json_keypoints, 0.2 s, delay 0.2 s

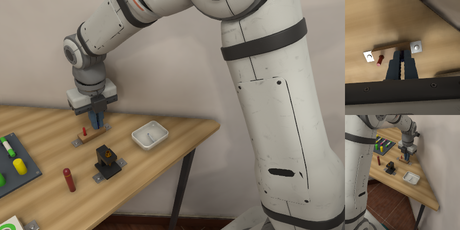R 558 155 36, 0 0 -100, 7 -100 0, 6. Camera 77 282 523, 57 -46 -68, -55 -83 10
{"arm": {"points": [557.6, 154.6, 155.9, 556.9, 167.5, 35.9, 558.7, 142.0, 35.9]}}

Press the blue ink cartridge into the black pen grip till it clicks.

{"arm": {"points": [556.7, 154.9, 200.9, 556.3, 165.0, 80.9, 557.7, 145.1, 80.9]}}
